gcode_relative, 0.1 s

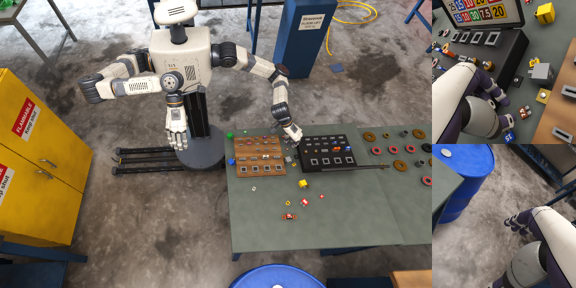R 520 19 1220, 0 0 -100, 100 0 0, 96, tips 15 -12 123, 21 106 124, 4 106 125, -13 107 122, -28 104 102. L 427 529 927, 0 0 -100, -62 -78 0, 3, tips 15 -34 125, 16 -61 126, 6 -43 74, -10 -40 66, -21 -39 60. Base. Camera 1036 154 2019, -50 -1 -86, 5 100 -4

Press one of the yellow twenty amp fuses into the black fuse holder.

T2 G91 G1 X1.3 Y-1.1 Z-8.0 A0.0 B0.0 C-0.3 S2.4
